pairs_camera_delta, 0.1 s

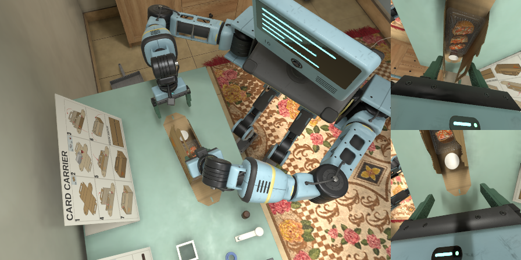R -80 -80 1019, 9 58 81, -91 38 -17, 110. L 6 88 935, -25 -13 96, -91 38 -18, 61. Base. Camera 1016, 0 -41 -91

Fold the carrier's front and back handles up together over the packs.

R: position x=+0 y=+19 z=+42 rotation rx=+2.8 ry=-1.2 rz=+0.6 | L: position x=+0 y=+1 z=+2 rotation rx=-0.1 ry=+0.2 rz=-0.1 grip=-7 | base forward=+0 left=+0 turn_left=+0.0
